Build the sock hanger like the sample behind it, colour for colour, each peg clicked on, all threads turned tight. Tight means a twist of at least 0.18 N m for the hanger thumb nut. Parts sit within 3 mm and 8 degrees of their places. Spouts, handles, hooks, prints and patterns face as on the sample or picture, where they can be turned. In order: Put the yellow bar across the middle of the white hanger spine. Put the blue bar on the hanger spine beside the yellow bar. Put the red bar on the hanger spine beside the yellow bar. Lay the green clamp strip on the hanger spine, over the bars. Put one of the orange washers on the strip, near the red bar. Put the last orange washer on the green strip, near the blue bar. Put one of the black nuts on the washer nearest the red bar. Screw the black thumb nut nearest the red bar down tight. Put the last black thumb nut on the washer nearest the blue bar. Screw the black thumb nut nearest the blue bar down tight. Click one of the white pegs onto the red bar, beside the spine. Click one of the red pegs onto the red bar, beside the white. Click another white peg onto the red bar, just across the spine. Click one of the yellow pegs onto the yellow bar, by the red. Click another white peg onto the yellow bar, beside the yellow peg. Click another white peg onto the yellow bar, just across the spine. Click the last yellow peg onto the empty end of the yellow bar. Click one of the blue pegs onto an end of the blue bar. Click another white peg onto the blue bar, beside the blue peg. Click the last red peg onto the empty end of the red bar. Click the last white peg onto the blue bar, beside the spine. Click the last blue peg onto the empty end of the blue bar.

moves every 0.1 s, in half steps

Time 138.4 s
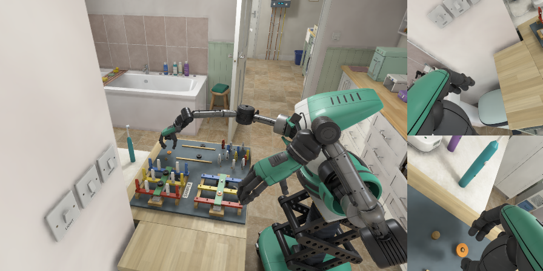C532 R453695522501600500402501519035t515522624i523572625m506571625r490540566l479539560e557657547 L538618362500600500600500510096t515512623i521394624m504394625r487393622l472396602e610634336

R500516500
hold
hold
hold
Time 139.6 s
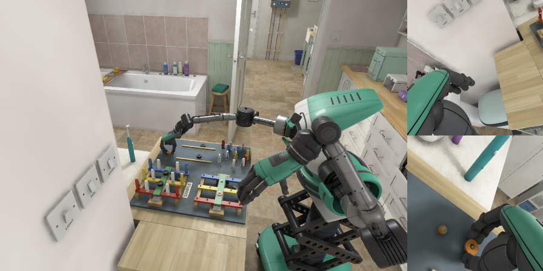C532 R453702522501600501402500518020t515530625i523565625m506565625r490540566l479539560e557660547 L538618362500600500600500510096t515512623i521394624m504394625r487393622l472396602e610634336

Rt500499500i500496500m500496500
Rt500501499i500501500m501500500
Rt500508498i500498499m500498499r500500499l500501499
Rt501516496i499496499m500496498r500500497l500500498
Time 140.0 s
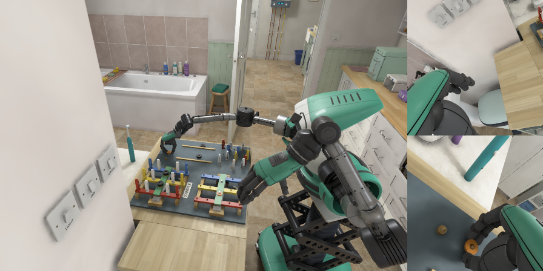C532 R453702522501600501402500518018t515530624i524563625m507563625r490540566l479539559e557660547 L538618362500600500600500510096t515512623i521394624m504394625r487393622l472396602e610634336

R500498500t501519495i499492498m499492497l501500497
R500492500t502517495r500500497l501500497
R500484500i499492498m499492497r500500497
R500470500m500492497l500500497
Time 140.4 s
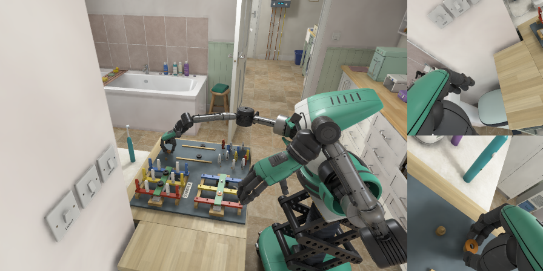C532 R453700522500600501402500518016t516532624i524563625m506562625r491540562l479539556e557660547 L538618362500600500600500510096t515512623i521394624m504394625r487393622l472396602e610634336

R505458497r500500497
R518444481i498492497l500500498
R535438466r499500497l500501498
R553448448e513476519
